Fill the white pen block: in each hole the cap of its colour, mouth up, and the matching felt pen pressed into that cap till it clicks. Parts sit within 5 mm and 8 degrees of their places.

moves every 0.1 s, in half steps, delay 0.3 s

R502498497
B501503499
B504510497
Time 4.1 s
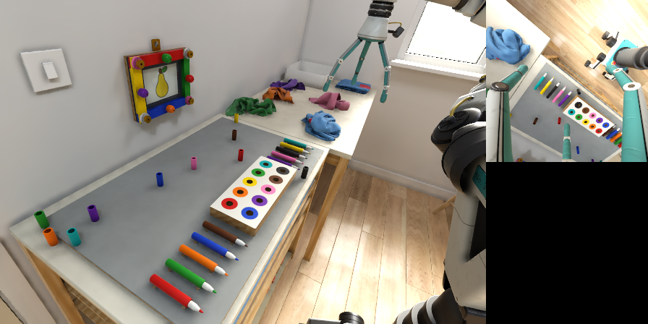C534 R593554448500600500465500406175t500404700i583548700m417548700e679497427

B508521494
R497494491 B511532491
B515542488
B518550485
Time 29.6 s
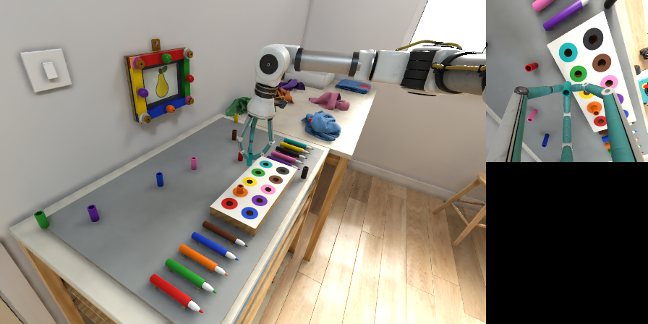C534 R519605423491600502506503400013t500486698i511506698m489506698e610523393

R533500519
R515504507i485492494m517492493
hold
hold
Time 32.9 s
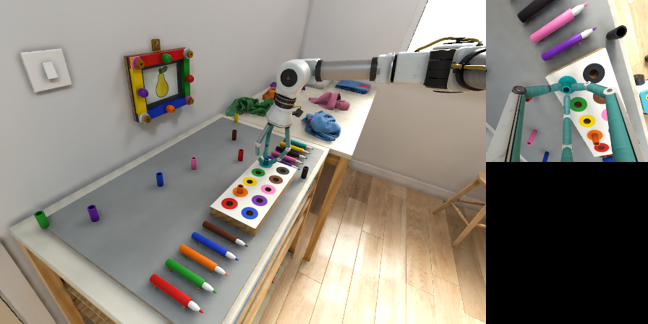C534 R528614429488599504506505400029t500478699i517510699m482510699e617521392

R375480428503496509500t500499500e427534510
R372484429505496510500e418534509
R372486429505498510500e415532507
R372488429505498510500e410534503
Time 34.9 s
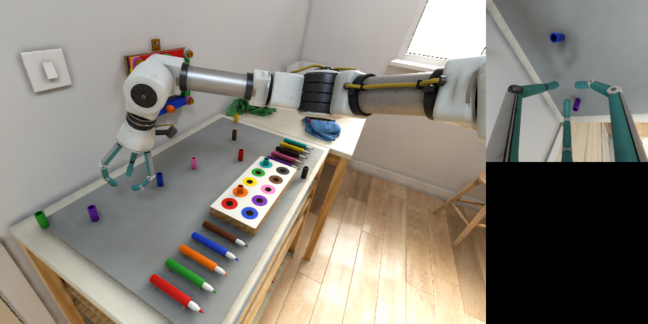C534 R427608377464592513509518402039t500474699i522513699m477513700e542540378

R373504427507502512500
R383506431507502512500
R394506436505502510500
R419506448506502509500
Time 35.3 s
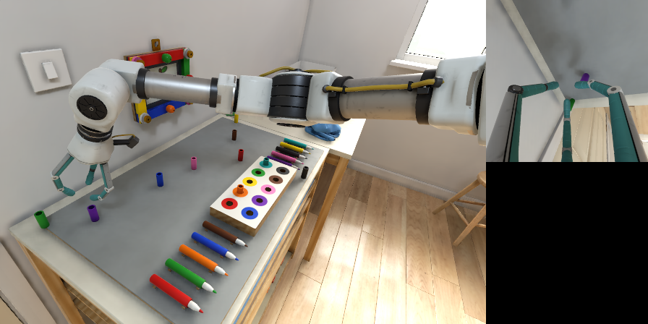C534 R406609366459590516508521402039t500474699i522513699m477513700e525539365

R444508461
R470508476
R488508490
hold
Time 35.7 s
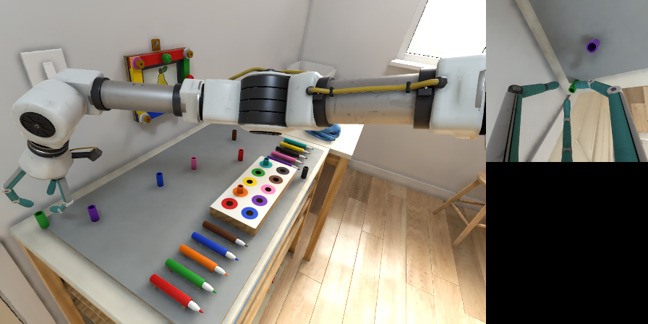C534 R391610358455587519505524403039t500474699i522513699m477513700e513537351

R501502498
hold
hold
R503518495t500502500i498499500m503498500
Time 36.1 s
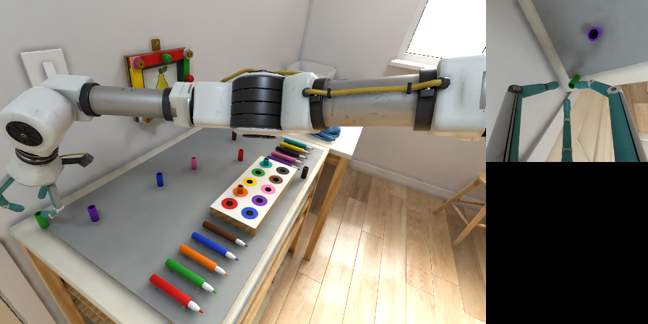C534 R389611357454587519505524403039t500474699i522513699m477513700e511537349

R503538495t500508500i493496500m508495500
R503548495t500512500i490494500m510494500
R502538497t500505500i496498500m505497499
R502524497t500505500i496498500m504498499
Rt500504499i495497498m506496498
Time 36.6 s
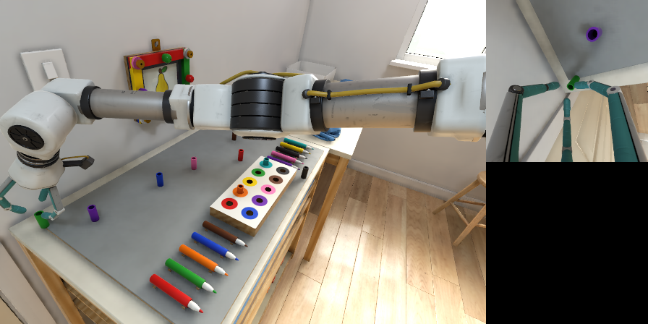C534 R389615356454587519505524403028t500479699i518510700m482510700e511538347

Rt500510497i488493496m513493496
R504496500t500513495i483490493m518490493
R515480510
R531462522
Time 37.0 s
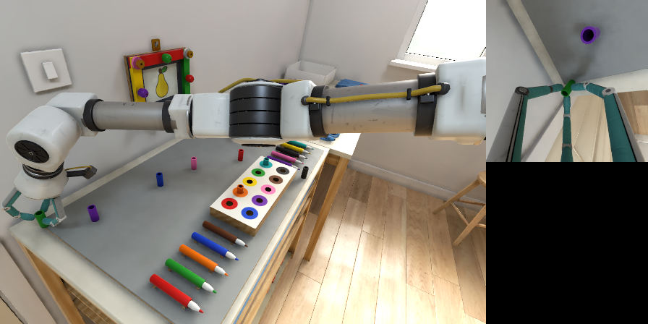C534 R389619356454587519505524403017t500485699i513507699m487507699e511540346

R560448539498498499500m516489493
R591442552498498496500
R616450561496498495500
R627458561497500493500
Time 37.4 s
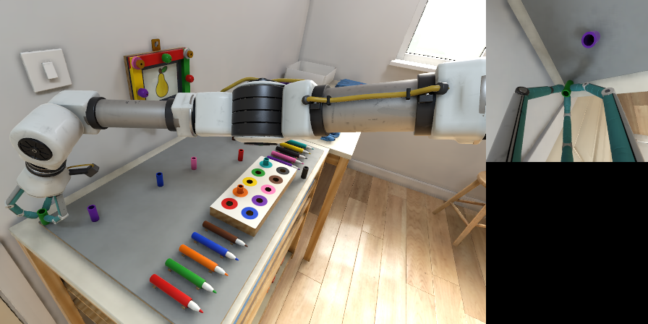C534 R391616358454587519505524403014t500487698i512507699m489507699e515540353

R633468560497500493500
R633474560497500493500
R636478559495500492500
R636480559495500492500
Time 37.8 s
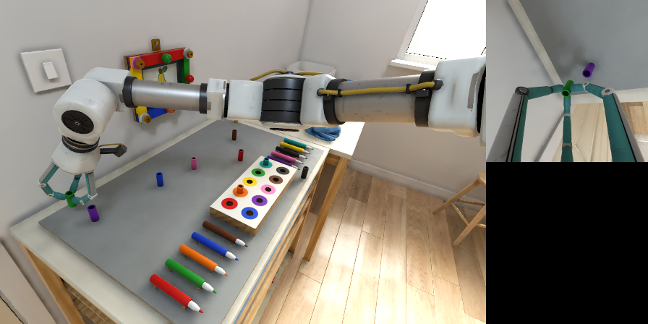C534 R409609368456588518506523403014t500487698i512507699m489507699e532540370

R637484558495502492500
R636486559495502492500
R637488558497502491500
R637490558
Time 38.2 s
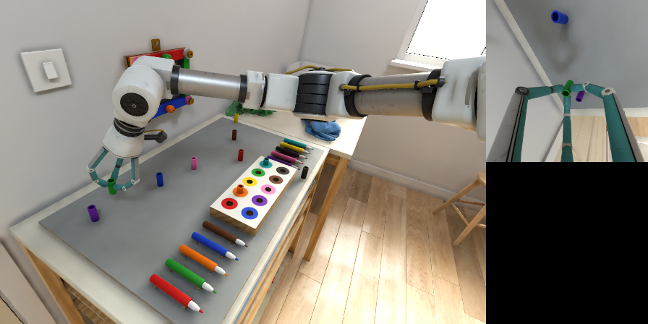C534 R431606378459590516507521402014t500487698i512507699m489507699e551540383

R635490556498502492500
R638492556497502491500
R636492555497502491500
R638494556497502491500
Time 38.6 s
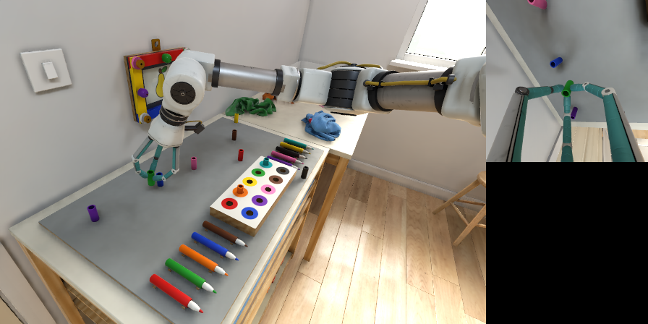C534 R452605388463592515506519402014t500487698i512507699m489507699e570537390

R636494555495502492500
R636496555495504492500
R636496555495504492500
R638498556497504491500
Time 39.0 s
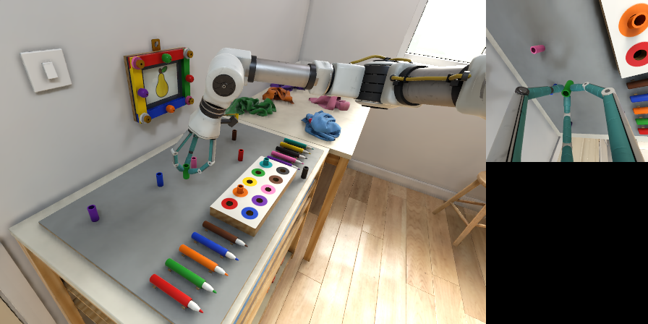C534 R474604397467593514506517402014t500487698i512507699m489507699e590532393

R638498556498504492500t500510497i484492494m516488493
R637500553498504492500
R630500549498504492500
R618502546497502491500
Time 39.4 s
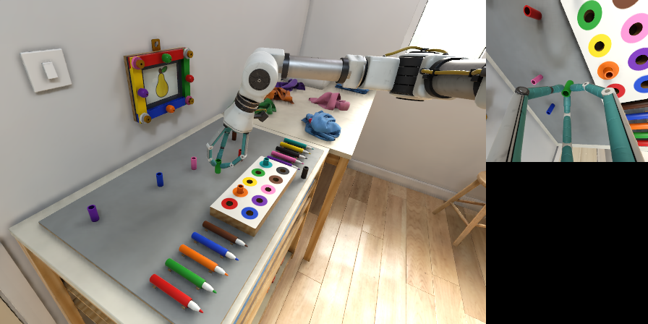C534 R496604407471595513505515401014t500487698i512507699m489507699e608525393

R591502535497502493500
R566502524
R537504512499502497500
R518506505i486491494m518490492
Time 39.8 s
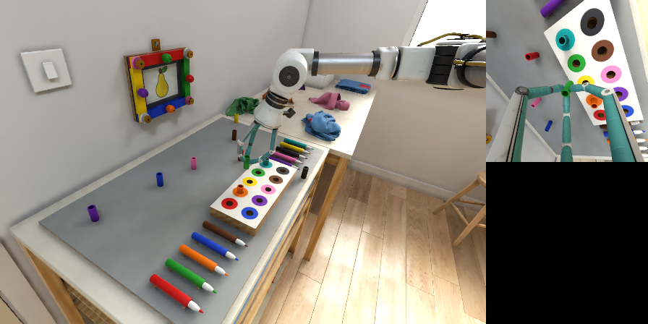C534 R517605415476596512503513401014t500486699i511507699m488506699e622516391

hold
hold
hold
hold
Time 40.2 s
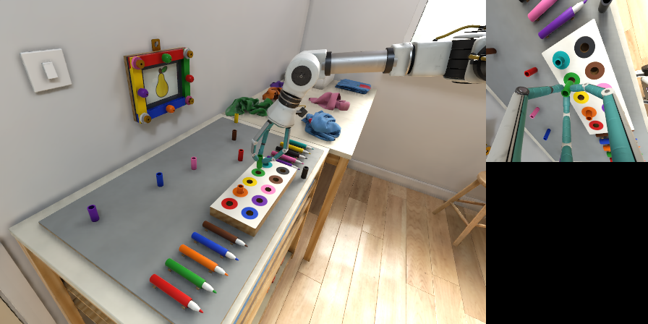C534 R524606418477597511503512401014t500486699i511507699m488506699e625514390

R502508494503500507500
R504520493506500513500
R505528492506500513500
R506530494
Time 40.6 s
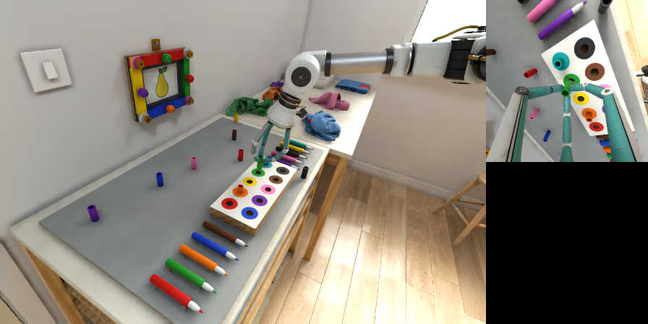C534 R523606418477597512503513401014t500486699i511506699m489506699e625514390

R500534496
R499536497
R499530497
R500520496
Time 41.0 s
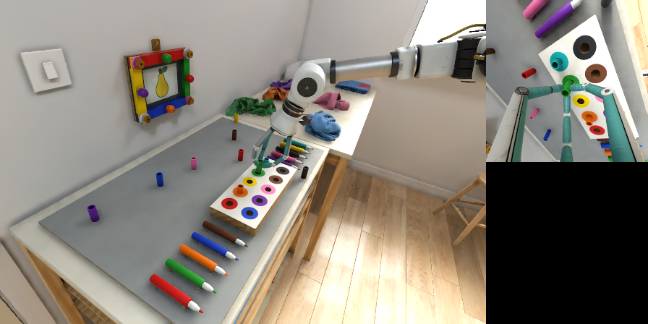C534 R524611417471595514502515401014t500486699i511506699m489506699e627513389

R502510497m516489493
hold
R501500498
hold
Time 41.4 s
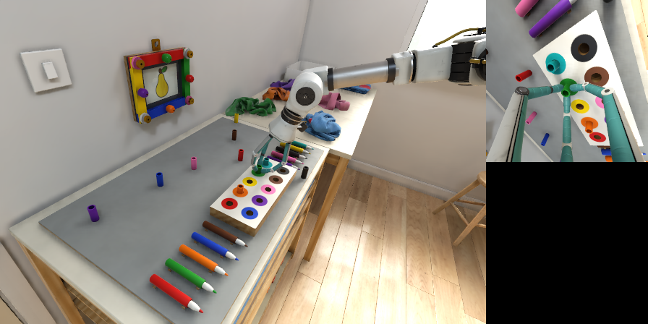C534 R524616417471595514502515401014t500486699i511506699m489506699e626515389

hold
R499496497t500508497i489494496m513492495
R499494497t500503499i496498499m504497499
Rt500499500i501500500m499500500
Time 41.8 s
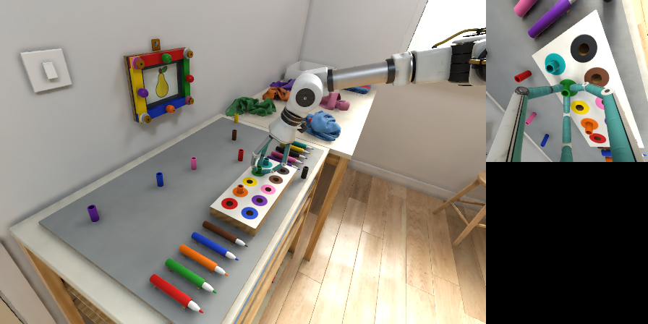C534 R524616417471595514502515401014t500486699i511506699m489506699e626515389

R499492497t500499500i501501500m499501500
R502492497t500498500i502501500m499501500
R499488494t500498500m499501500
R486478484t500494500i505503500m495503500
R465468473498500499500t500491500i508505500m491505500
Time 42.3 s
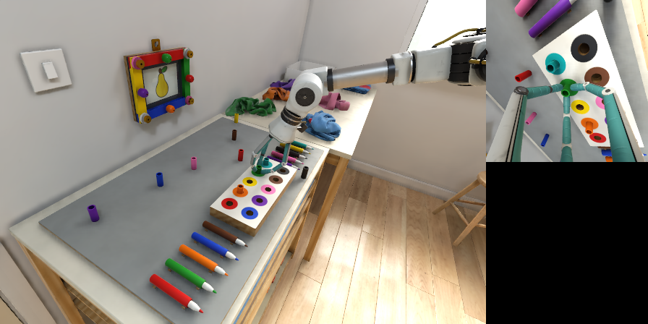C534 R524616417471595514502515401018t500484699i513508699m487507699e626515389

R434464455498500496500i508504500m492505500
R406464444496498495500i505503500e428546520
R384472437497498493500e404554523
R375478436497500493500t500500501
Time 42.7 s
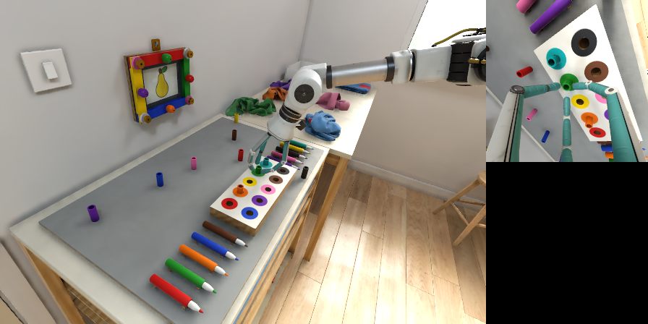C534 R519612414472595513502514401036t500475699i521512699m479512699e624516390

R370484435497500493500
R369488434
R368492436498500496500
R368494436498500496500
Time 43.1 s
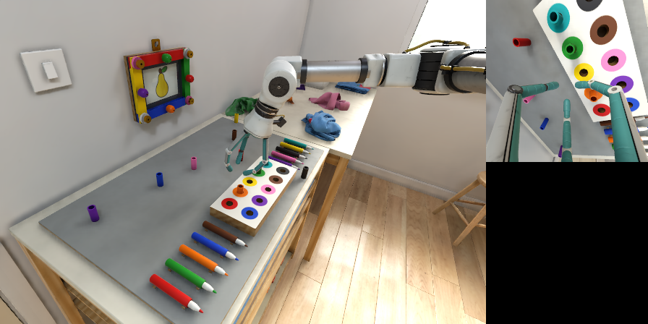C534 R501609404475596511503512401039t500474700i523513699m477513699e607525393

R367496437
R368498438499500497500
R368500438498500499500
R368502438498500499500
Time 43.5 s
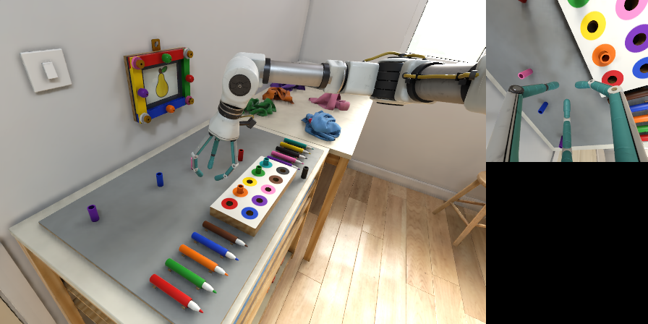C534 R480608395477597509503510401039t500474700i523513699m477513699e585533393

R369504437
R369504437
R369504437501500498500
R369504437
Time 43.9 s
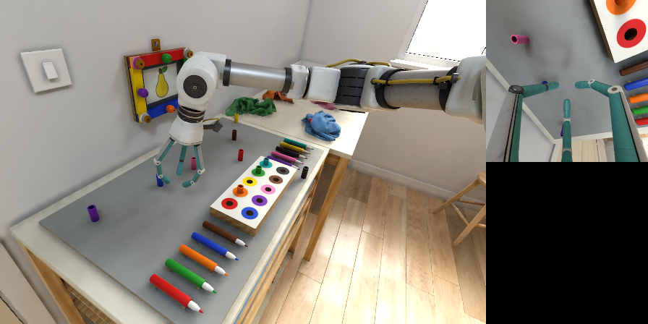C534 R461609386478597508503509400039t500474700i523513699m477513699e568537390

R369504437500500500500
R371506438500500500500
R380506439
R392506442
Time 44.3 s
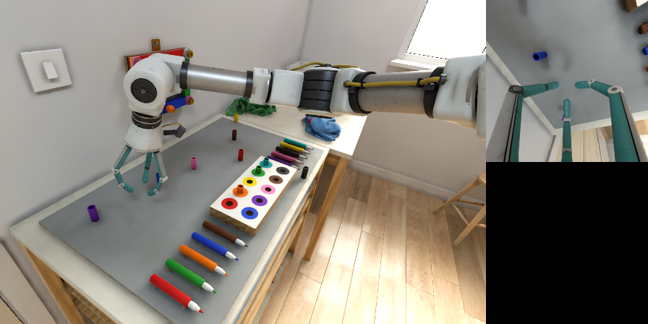C534 R438610375480598508504509400039t500474700i523513699m477513699e541538378

R418504454
R444504466
R470504480
R488506490
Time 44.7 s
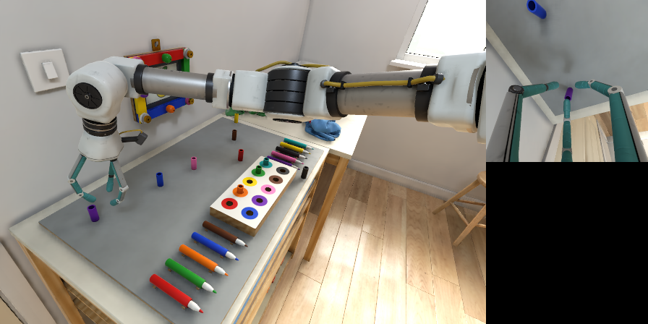C534 R419612366480598507504508400039t500474700i523513699m477513699e523536365

R496504495
hold
hold
hold
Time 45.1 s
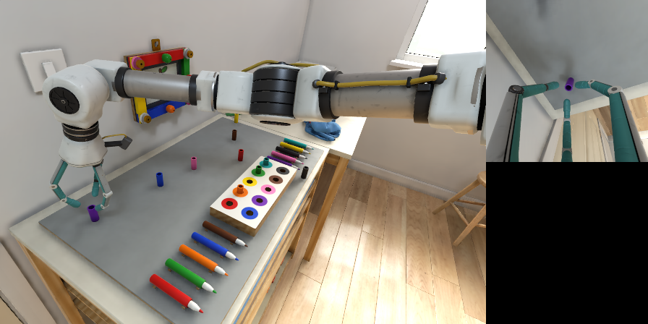C534 R415613364480598508504509400039t500474700i523513699m477513699e520536361

hold
hold
hold
R504498498
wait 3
R501514498t500503500i498499500m502499500
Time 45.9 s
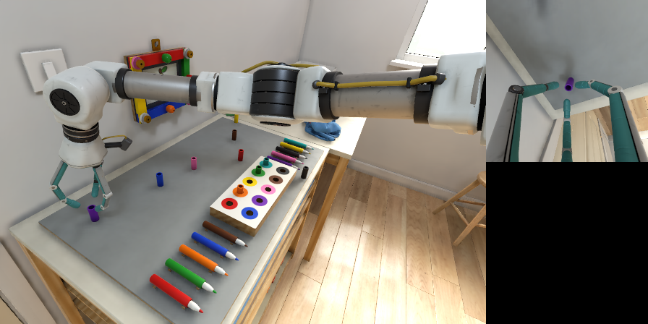C534 R415613364480598508504509400039t500474700i523513699m477513699e520536361

R502528497t500509500i493496500m507496500
R502534497t500511500i490494500m510494500
R502528497t500503499i498499499m502499499
R502516497t500507498i492495498m508495498
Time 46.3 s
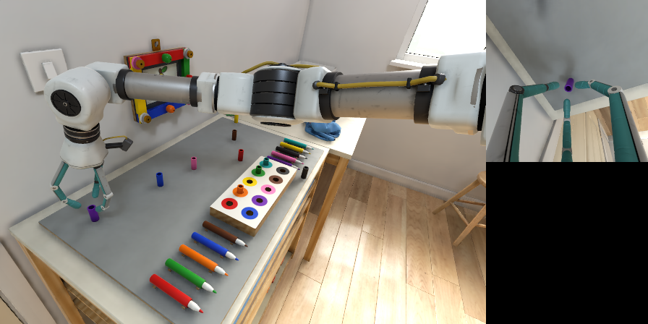C534 R416615364480598508504509400033t500478700i520512699m480512699e520537361

R502510497t500502500i497498500m503499500
R502502497t500504499i495497499m505497499
R506496499t500507498i491495497m509495497
R521486504498498499500t500512495i486492494m515491493
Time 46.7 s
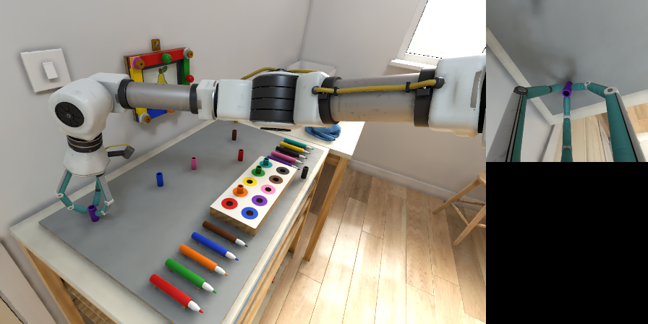C534 R416619364480598508503509400016t500486699i513507698m487507698e520538360

R544476509m515492494
R579468518498498496500
R607464522496496495500t500510497m513492495
R627466525497496493500
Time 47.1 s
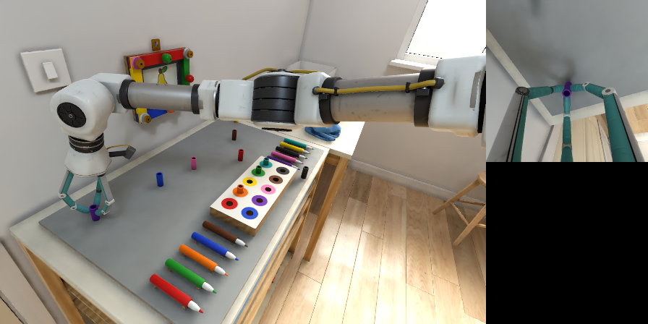C534 R418618365480598507504508400013t500488698i512507698m488507698e522539362

R637470524497496493500t500509497
R640474524497496493500
R640476524
R641478522497498493500
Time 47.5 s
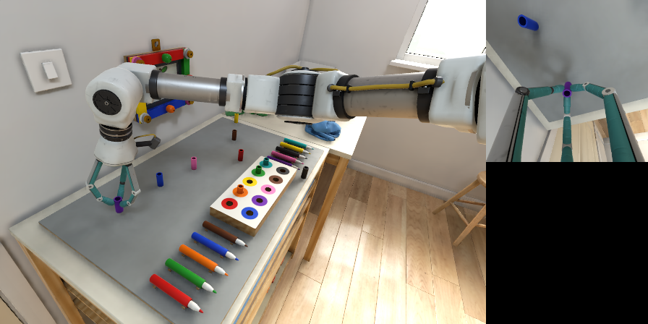C534 R436613369482598506506507400013t500488698i512507698m488507698e538539376

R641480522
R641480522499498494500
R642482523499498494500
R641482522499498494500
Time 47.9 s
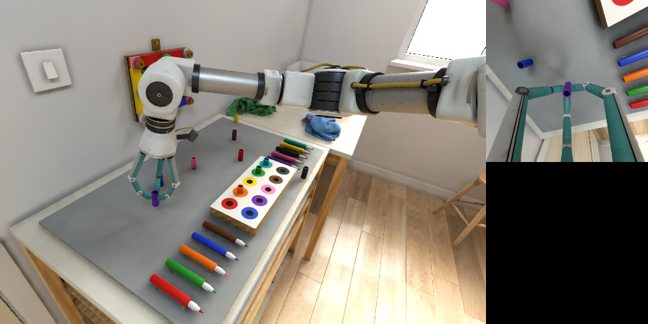C534 R459610373484599505508506400013t500488698i512507698m488507698e558539386

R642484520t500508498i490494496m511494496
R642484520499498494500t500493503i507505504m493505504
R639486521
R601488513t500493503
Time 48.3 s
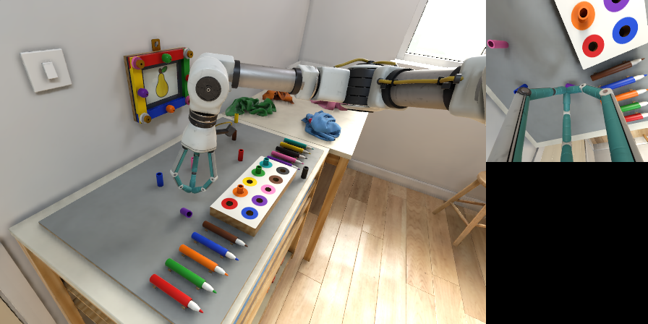C534 R481607377486599504509505401000t500494696i505502695m495502695e578535392

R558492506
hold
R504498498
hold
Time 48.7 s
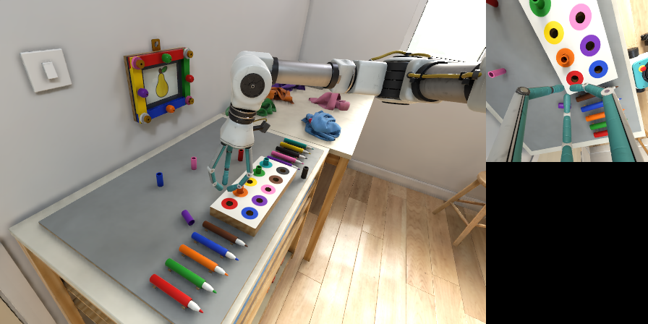C534 R499606380487599504509505401014t500486700i511507699m488507699e595530394

Rt500499500i502500500m499501500
R489500491504498500500t500493500i507503500m494503500
R473504480512494500500t500491500i508505500m492505500
R446514462522488500500m493504500
R421528449531482501500i503502500
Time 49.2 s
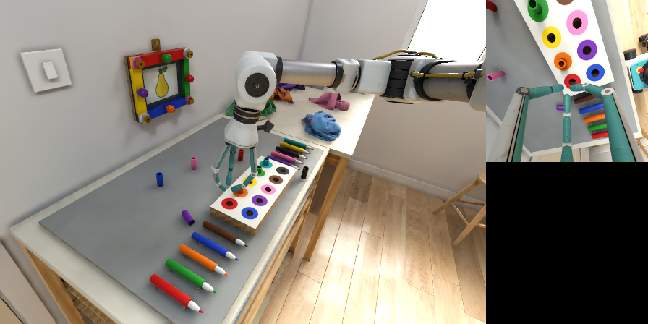C534 R500606380488599504509505401016t500485700i512507699m488507699e595530394

R411536442538476501500
R417538444541472503500
R431534453542470506500
R447530461541468507500
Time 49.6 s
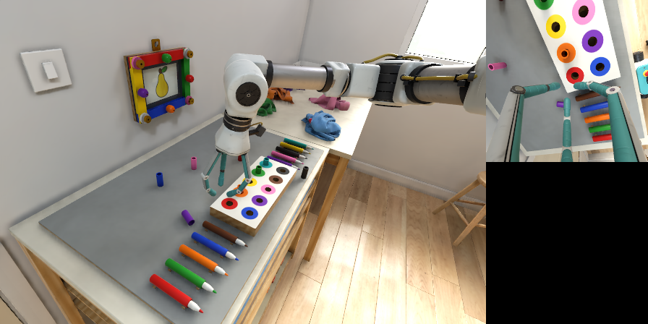C534 R491609376487598514516516403033t500477700i520512699m480512699e582536392

R461526468538468508500
R471522474538466508500
R481520481535466508500
R488516485532468509500
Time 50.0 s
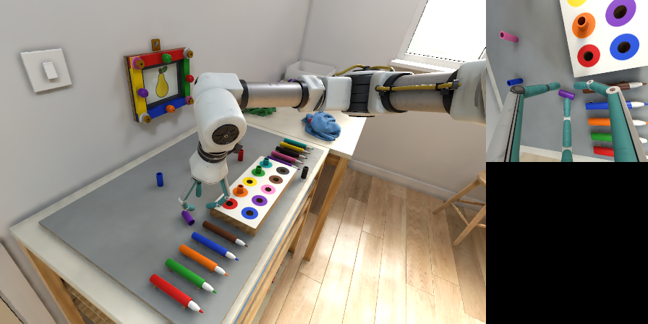C534 R480615370481593533531537413034t500477700i520512699m480512699e570541389

R493514488526474507500
R497510491520480506500
R499508494
R500508496
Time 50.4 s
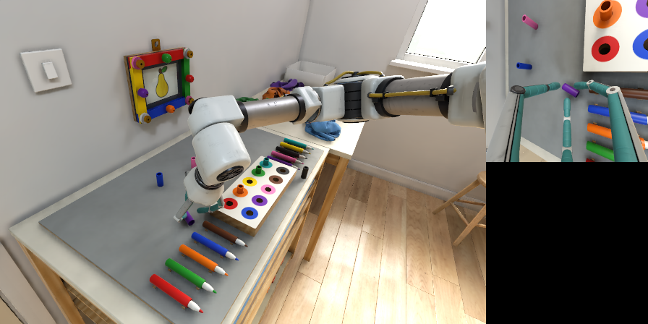C534 R476618368470584545543554428034t500477700i520512699m480512699e568543388

R501508498502498501500
R501504498
hold
hold
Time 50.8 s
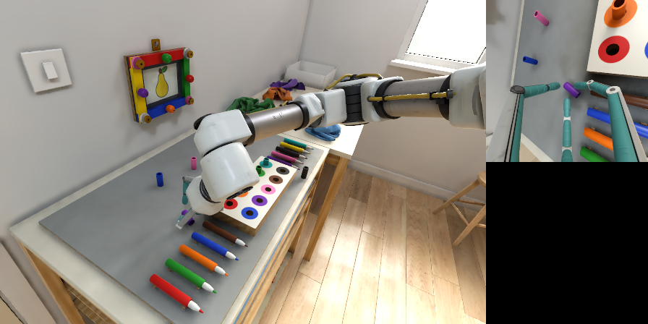C534 R475619367465580548547560435034t500477700i520512699m480512699e569544387

R499508497
R499516497
R500524496
R500522496e499504497
R500516496
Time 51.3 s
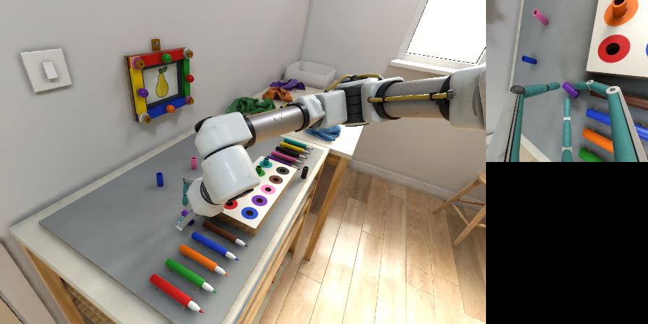C534 R475620368465580548547560435034t500477700i520512699m480512699e569544387

hold
hold
hold
hold
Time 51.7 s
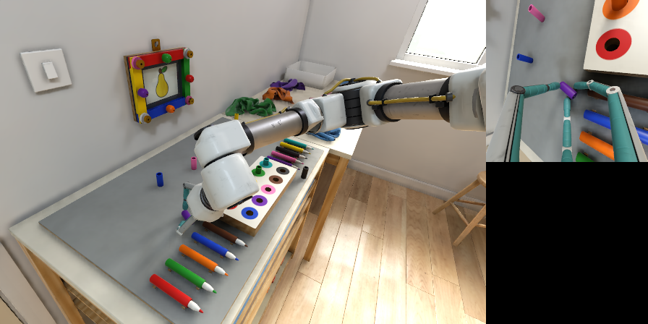C534 R475624367465580548547560435034t500477700i520512699m480512699e568545386

R501500498t500505500i496497500m504497500
R501502498i491495500m509495500
R501504498t500505500
R501504498t500505500i496498500m504498500
Rt500501500i501501500m500501500
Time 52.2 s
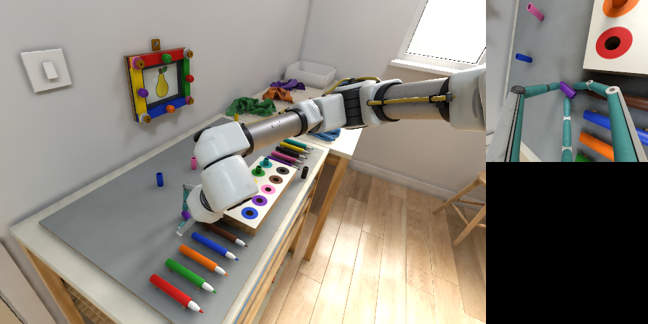C534 R475624367465580548547560435025t500481700i516509699m484509699e568545386

Rt500505498i493497497m507496497
Rt500508497i488494496m512494496
Rt500507498i489495497m510495497
Rt500507498i489495497m511495497
R501496498t500508498i488495496m512495496
R501488498t500509497i486495495m514495495
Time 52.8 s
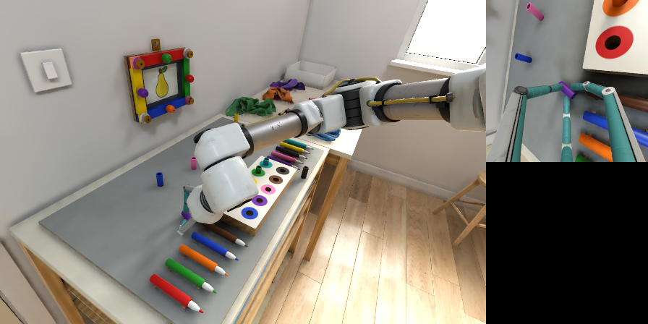C534 R475625367465580549547560435018t500484699i513506699m486507699e568545386

R501476498t500509497i485494494m516494494
R502462497i482493493m518493493
R500450496t500506498i480493492m520493492
R499446497t500505499i479494492m521493492
R499448497m521494492
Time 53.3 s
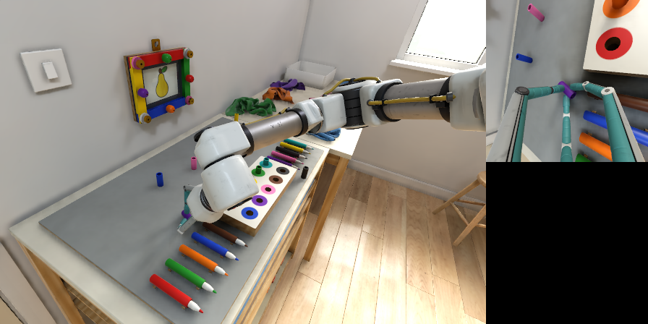C534 R475623368465580548547560435013t500489697i513505699m487506699e569544387

R501460498t500504499i480496493m520495493
R501470498
R501482498i479497493m520496493
hold
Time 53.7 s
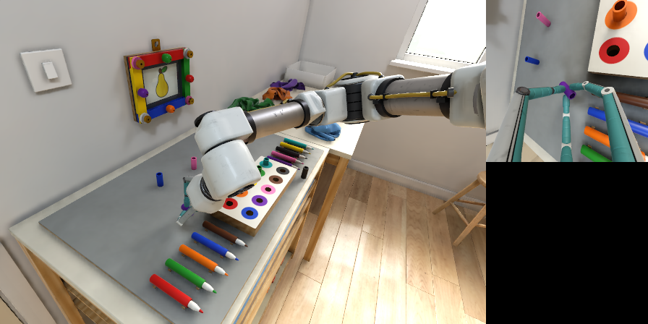C534 R475615367465580548547560435012t500490697i513505699m487506699e569541388

Rt500503499
Rm521497493
hold
Rt500502500
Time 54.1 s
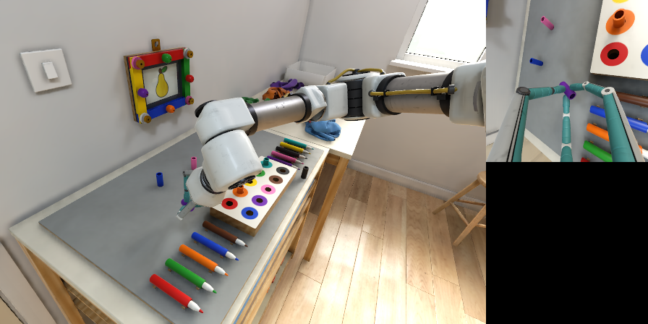C534 R475613367465580548547560435013t500490697i513506699m487506699e569541388

R506492499498500499500i479497493
R514482504491502496500t500501500
R526472512481506492500m521497493
R536468521470510488500
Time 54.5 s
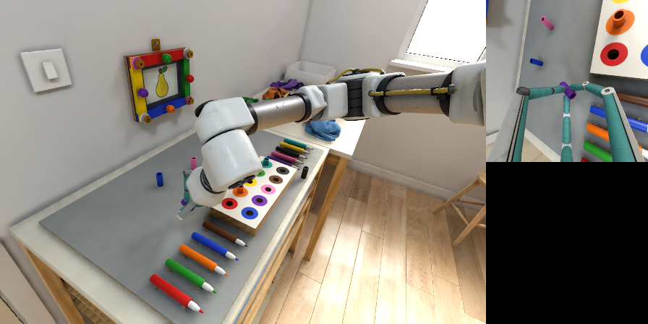C534 R475613367465580548547560435013t500490697i513506699m487507699e569541388

R546470525462514485500t500501500i478497493
R549474527457516482500i478497492m522497492
R551476528454516482500
R553480529453516481500
